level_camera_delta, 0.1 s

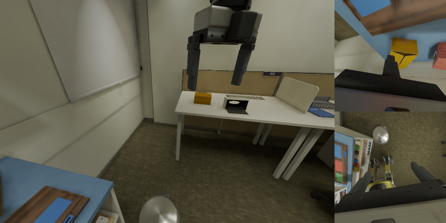R 108 58 263, 0 100 0, 94 0 34, 110. L -485 306 138, -41 82 40, -70 0 -71, 0. Base. Head -20 27. Camera 487, 0 45 89, 100 0 0

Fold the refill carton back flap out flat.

R500500500 L460533490507492508500 B500500500
